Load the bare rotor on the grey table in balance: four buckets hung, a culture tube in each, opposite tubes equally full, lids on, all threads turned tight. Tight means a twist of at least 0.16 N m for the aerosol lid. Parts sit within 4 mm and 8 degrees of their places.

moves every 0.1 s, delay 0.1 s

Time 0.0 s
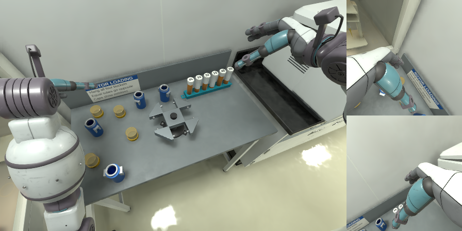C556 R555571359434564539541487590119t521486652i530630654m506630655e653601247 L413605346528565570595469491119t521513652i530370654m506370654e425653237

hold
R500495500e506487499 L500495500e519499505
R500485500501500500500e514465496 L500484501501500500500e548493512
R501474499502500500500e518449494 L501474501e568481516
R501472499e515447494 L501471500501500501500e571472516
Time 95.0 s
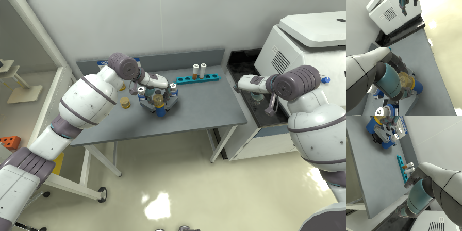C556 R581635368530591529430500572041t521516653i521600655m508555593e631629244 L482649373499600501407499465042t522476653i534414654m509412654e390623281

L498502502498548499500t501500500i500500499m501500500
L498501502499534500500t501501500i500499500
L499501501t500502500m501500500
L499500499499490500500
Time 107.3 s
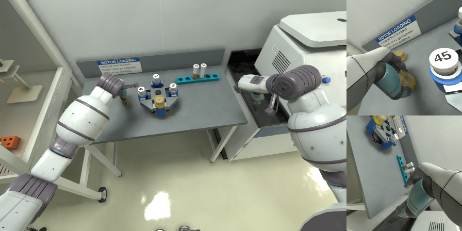C556 R581635368530591529430500572041t521516653i521600655m508555593e632629244 L430669392500600500542500409042t522474653i533411654m509410655e392634265

L502441500499482500500e513491528
L509444500500481500500e520492531
L525454498500480500500e532496534
L540465497499479500500e543498536
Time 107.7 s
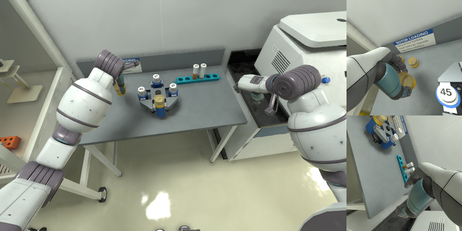C556 R581635368530591529430500572041t521516653i521600655m508555593e632629244 L431646392501600501563500422042t522474653i533411654m509410655e398631275

L550481497499480500500e550500532
L551492498499483501500e562508521
L540498498499488501500e575518505
L528500498500492500500e573519495
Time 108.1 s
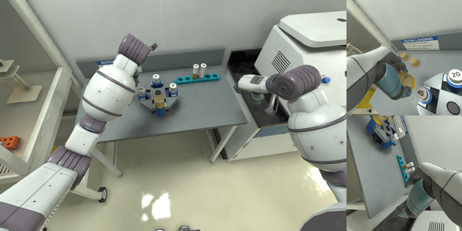C556 R581635368530591529430500572041t521516653i521600655m508555593e632629244 L449637391501600501582499443042t522474653i533411654m509410655e418632287

L520500497500494501500e557513493
L512501498e532506497
Le512502499
hold
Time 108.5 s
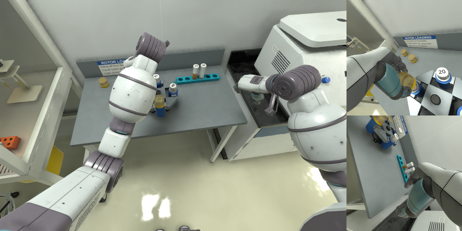C556 R581635368530591529430500572041t521516653i521600655m508555593e631629244 L458637390501600501587499450042t522474653i533411654m509410655e442638285

L499500501500500500500
L500500500
hold
hold
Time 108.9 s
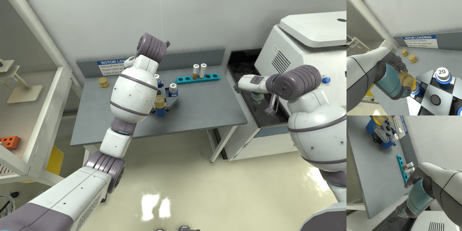C556 R581635368530591529430500572041t521516653i521600655m508555593e632629244 L458637390501600500587499450042t522474653i533411654m509410655e443638285

hold
hold
hold
hold
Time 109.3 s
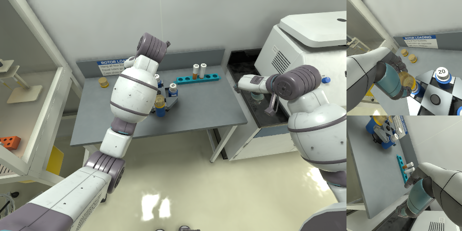C556 R581635368530591529430500572041t521516653i521600655m508555593e632629244 L458637390501600500587500450042t522474653i533411654m509410655e442638285

L501506500497500502500e507500500
L501513500495500503500e513501499
L501520500496500502500e511504495
L500523500
